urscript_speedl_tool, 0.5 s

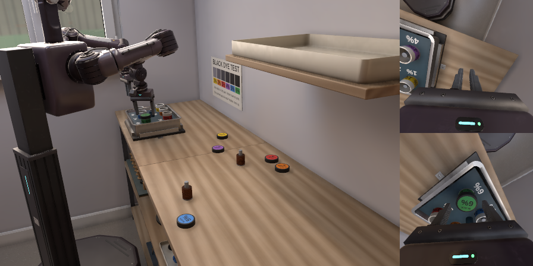R -304 468 1674, 4 98 17, -98 0 19, 75. L -446 440 1998, 0 100 0, -55 0 84, 15. Base. Camera 587, -2 33 94, 100 6 0

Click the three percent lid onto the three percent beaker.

speedl(in_tool([0.048, -0.167, -0.045, 0.04, -0.05, 0.26]), a=5) # right
rq_move(82) # right
speedl(in_tool([0.000, -0.001, 0.000, 0.00, 0.00, 0.00]), a=5) # left
rq_move(220) # left
set_base([0.000, 0.000, 0.000])
